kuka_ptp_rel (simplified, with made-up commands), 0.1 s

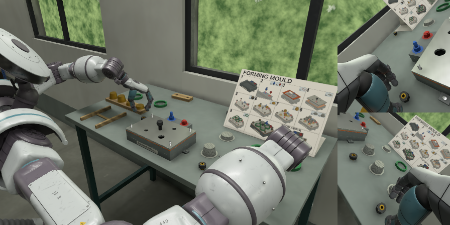R joints 90 90 -46 90 112 -68 -38, 652 -649 937, 0 0 -100, 83 56 1, 41, tips 21 27 153, 34 89 154, 9 89 154. L joints 123 51 -77 124 65 -77 54, 692 99 936, 0 -1 -100, -94 33 0, 42, tips 22 -27 153, 34 -89 154, 9 -89 154. Torso joints 280. Base. Camera 37 -964 1511, 56 70 -44, 78 -63 -3

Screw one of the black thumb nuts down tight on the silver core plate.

R: PTP_REL {A1 -0.30, A2 0.19, A3 -0.24, A4 0.47, A5 0.09, A6 0.63, A7 0.11}
R: GRIP(41.8)
L: GRIP(41.9)
